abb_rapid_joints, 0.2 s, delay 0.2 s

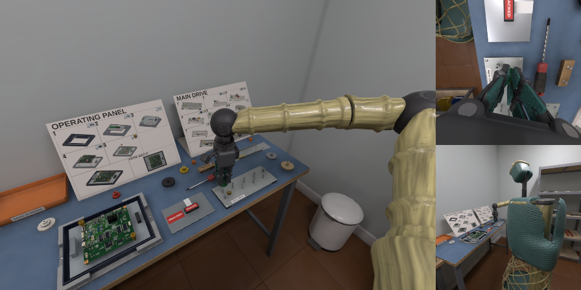R joints 111 56 70 124 98 81 -21, 609 -220 91, 1 0 -100, 100 -8 1, 7. Torso joints 591. Base. Head -20 35. Camera 133 -31 606, 77 -27 -58, -33 -94 0
MoveAbsJ [110.8,56.1,69.7,123.6,97.7,81.2,-20.8], vmax, fine, tool0;
g_MoveTo 7.4;
Set_torso [590.5];
Set_base [0.0,0.0,0.0];
Set_head [-19.5,35.5];

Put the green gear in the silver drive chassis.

MoveAbsJ [109.9,56.2,68.8,123.8,96.3,80.0,-20.6], vmax, fine, tool0;
g_MoveTo 0.0;
